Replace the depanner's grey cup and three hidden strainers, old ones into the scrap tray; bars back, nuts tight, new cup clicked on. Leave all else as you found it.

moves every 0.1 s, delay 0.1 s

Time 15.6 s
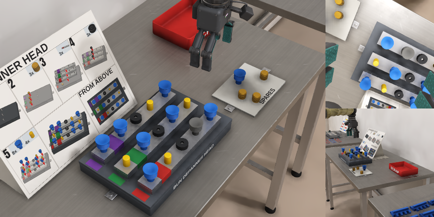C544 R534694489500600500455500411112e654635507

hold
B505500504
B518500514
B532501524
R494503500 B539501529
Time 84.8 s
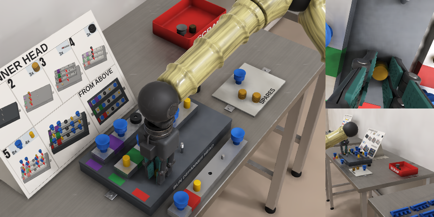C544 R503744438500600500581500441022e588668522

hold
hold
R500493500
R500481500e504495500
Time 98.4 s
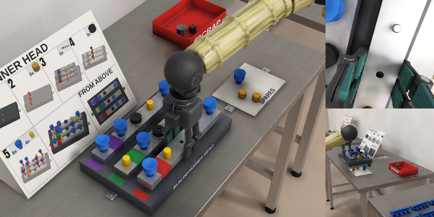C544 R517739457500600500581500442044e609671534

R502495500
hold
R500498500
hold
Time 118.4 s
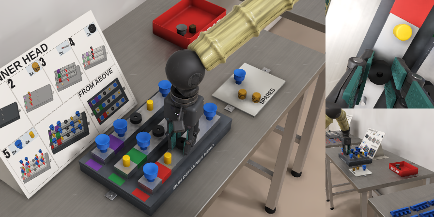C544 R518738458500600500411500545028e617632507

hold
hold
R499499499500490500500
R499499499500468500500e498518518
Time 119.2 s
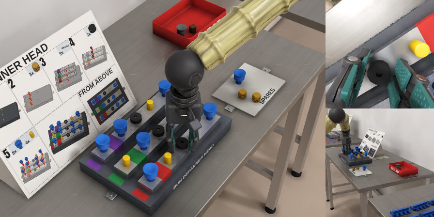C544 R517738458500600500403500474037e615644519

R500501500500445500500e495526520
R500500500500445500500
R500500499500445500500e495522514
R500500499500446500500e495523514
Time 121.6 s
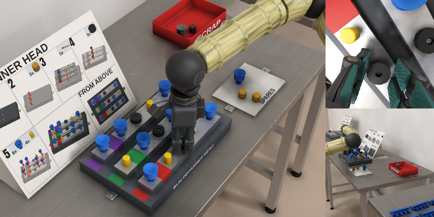C544 R518738457500600500494500600037e606685539

hold
hold
R500500500500511500500
R500500500500531500500e501494498
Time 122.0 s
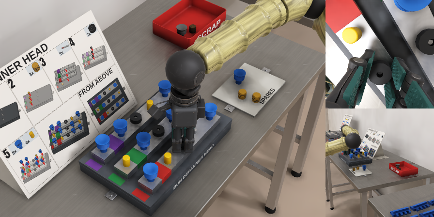C544 R518738457500600500495500600027e606684539

R500500500500547500500
R500500500500553500500e503488496
R500500500500553500500
R500500500500553500500e503488496
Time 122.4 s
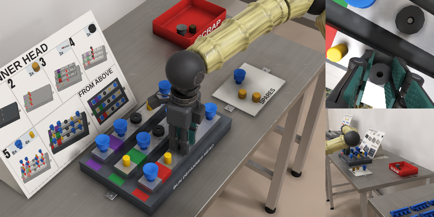C544 R518738457500600500567500574027e608679538

R500500500500553500500
R500500500500552500500e504487495
R500500500500552500500
R500499500500553500500e503487495
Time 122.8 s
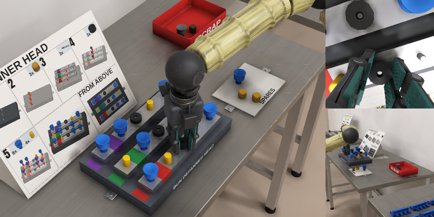C544 R518738457500600500599500514027e609673536

R500499500501553500500
R500499500501553500500e503484493
R500499500500553500500
R500499500500553500500e504484492
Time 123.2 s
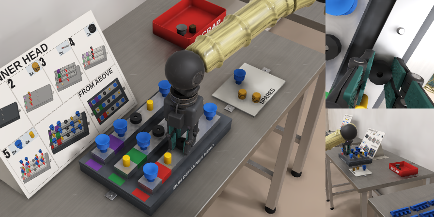C544 R518738457500600499573499432027e611667533

R500499500501553500500
R500499500501553500500e503482491
R500499500501553500500
R500499500501553500500e503481489
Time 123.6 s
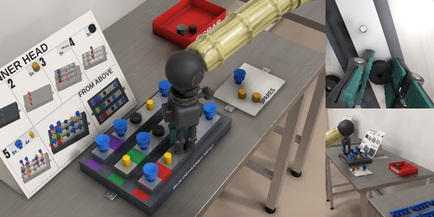C544 R518738457500600500512500401027e612659529

R500499499501553500500
R500499499500554500500e504478485
R500499499501555500500e504478485
R500499499501556500500
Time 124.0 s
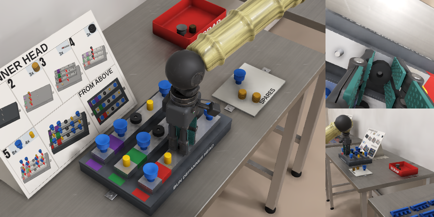C544 R518738457500600500437500422027e614651524

R500499499500556500500e503474480
R500499499500555500500e503475479
R500499499500556500500e502474476
R500499498500557500500e502472472
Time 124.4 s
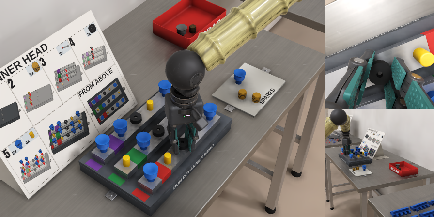C544 R518738458500600500400500506027e616639514

R500499498500544500500
R500499499500522500500
hold
hold
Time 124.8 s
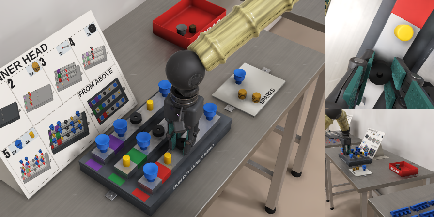C544 R518738458500600500411500545027e617633508

R499499499500500500511
hold
hold
R501499499
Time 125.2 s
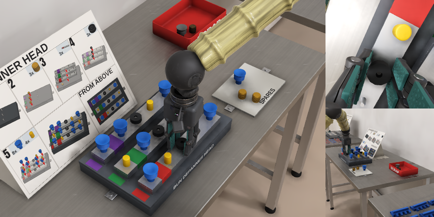C544 R517738457500600500411500545038e616633508

R501500499500495500500e499505505
R500500500500475500500e497515515
R500500500500454499500e496524524
R500501501500445500500e496528526
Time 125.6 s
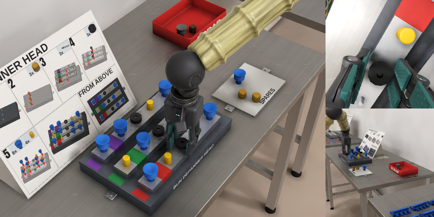C544 R518738457500600500402500521038e616638514

R500501500500444500500e496528524
R500500499500445500500e496527521
R499500500500445500500
R500500500500445500500e496524517
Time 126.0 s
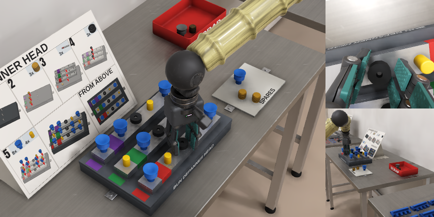C544 R517738457500600500425500434038e614649523

R500500500500445500500
R500501500500446500500e495522514
R500500500500447500500e495521512
R500500500500447500500e496520511
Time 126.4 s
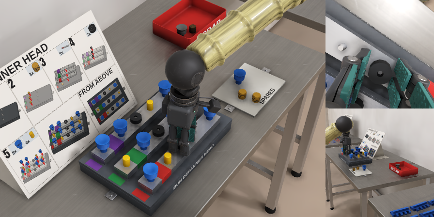C544 R518738457500600500487500401038e613659529

R500500499500447500500e495519509
R500500499501447500500
R500500500500447500500e495517508
R500500500500448499500
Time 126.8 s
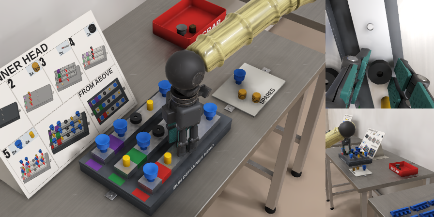C544 R517738457500600500562500421038e611667533

R500501500500447500500e495517507
R500500499500447500500
R500499499500448500500e496516506
R500500500500448500500
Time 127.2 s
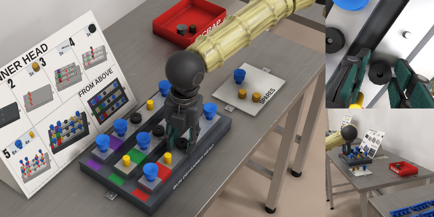C544 R518738457500600500599500489038e609673536

R500501500500447500500e496516506
R500500500500447500500
R500500499500447500500e496514504
R500500499500447500500
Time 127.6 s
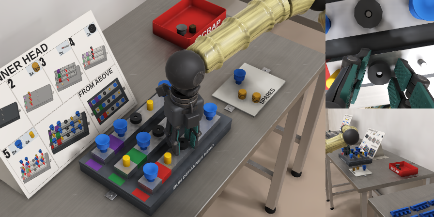C544 R517738457500600500578500563038e608679538

R500500500500447499500e496514504
R500500500500448500500
R500500500500453500500e496512503
R500500499500471500500
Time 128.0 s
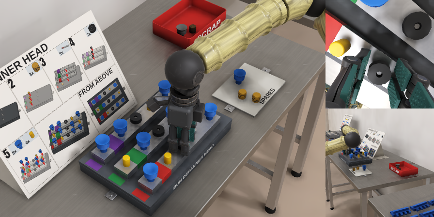C544 R517738457500600500511500599038e606685539

R500500499500490500479
hold
hold
hold
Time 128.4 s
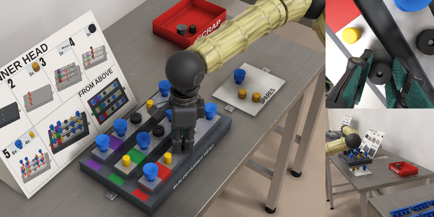C544 R518738457500600500494500600028e606685540

R500500500501505500500
R500500500500524500500
R500500500500544500500e502491497
R500500500500552500500
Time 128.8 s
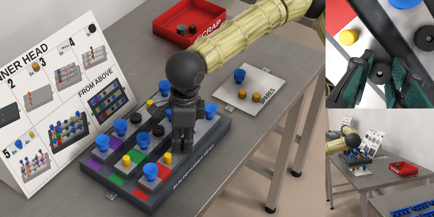C544 R518738457500600500528500596027e607683539

R500500500500553500500e503488496
R500500500500553500500
R500500500500553500500e504487496
R500500500500553500500
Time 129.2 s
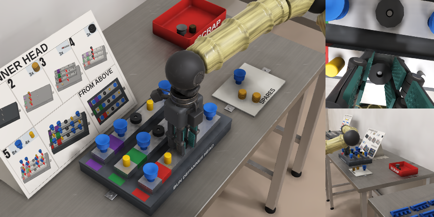C544 R518738457500600500588500548027e608677537

R500500500500553500500e503487495
R500500500500553500500
R500500500501552500500e503486494
R500500500501552500500
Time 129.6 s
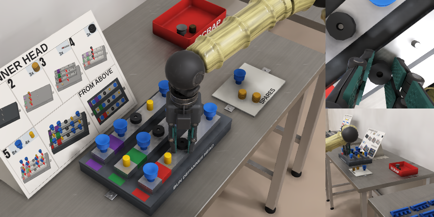C544 R518738457500600500598500480027e610671535

R500500500500553500500e503485493
R500500500500553500500
R500500500500553500500e503484492
R500500500501553500500e503484492
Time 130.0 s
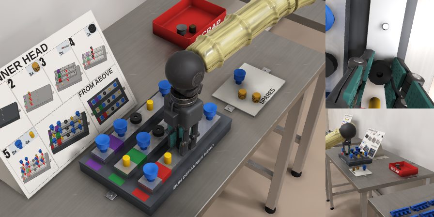C544 R518739457500600500555500417027e611664532

R500500500501553500500
R500500500500553500500e504481489
R500500499500553500500e503482489
R500500499501554500500e503480487
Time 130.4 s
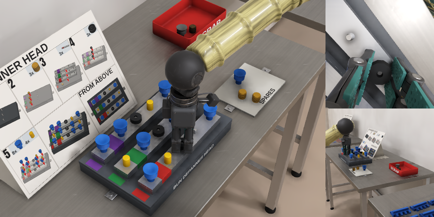C544 R518739457500600500469500405027e613656527

R500500499501555500500
R500500499500555500500e504477484
R500500499500555500500e503477483
R500500499500555500500e503475480
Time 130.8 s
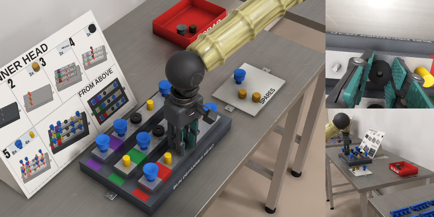C544 R518739457500600500414500449027e615647521

R500500499500556500500e503474478
R500500499501557500500e503473475
R500499499501550500500
R500499499500529500500
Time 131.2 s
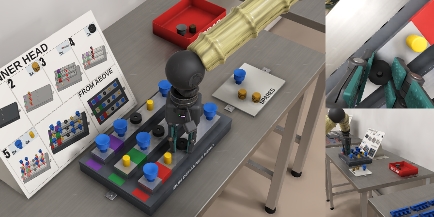C544 R518739458500600500407500537027e616636511

hold
R500499499500501500500
hold
R500499499500500500510
